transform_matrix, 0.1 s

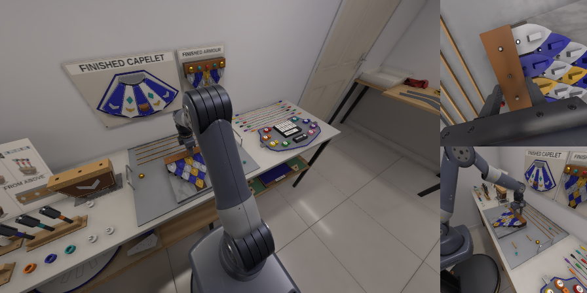R 564 1 81, 0 0 -100, -100 1 0, 45. Base. Camera 12 115 675, 61 -33 -72, -48 -88 0
matrix: -0.008 -1.000 0.003 0.564 -1.000 0.008 0.003 0.001 -0.003 -0.003 -1.000 0.081; gripper: 0.045
base: 0.000 0.000 0.000

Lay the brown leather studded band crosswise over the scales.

matrix: -0.008 -1.000 0.003 0.564 -1.000 0.008 0.003 0.001 -0.003 -0.003 -1.000 0.077; gripper: 0.035
